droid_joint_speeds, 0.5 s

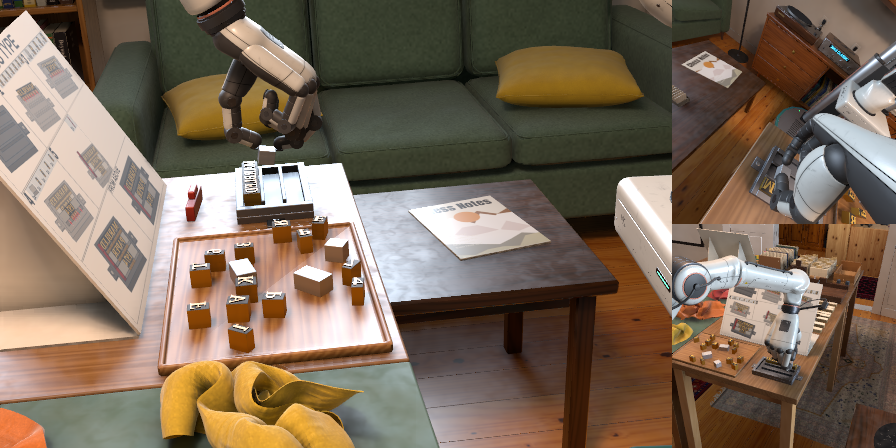R joints 16 46 63 -49 115 120, 640 -224 52, 19 1 -98, -97 -13 -19, 6, tips 24 47 155, 26 84 157, 9 64 92, -14 60 82, -31 59 74. Torso joints 431. Camera 503 997 474, 4 -91 -40, -100 -2 -5

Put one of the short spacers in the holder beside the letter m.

[0.02, 0.01, 0.03, 0.05, -0.06, 0.06, 1.00, 0.000, 0.000, 0.000, 0.000, 0.000, 0.000, 0.000, 0.000, 0.000, 0.000, 0.000, 0.000, 0.000, 0.000, 0.000, 0.000]
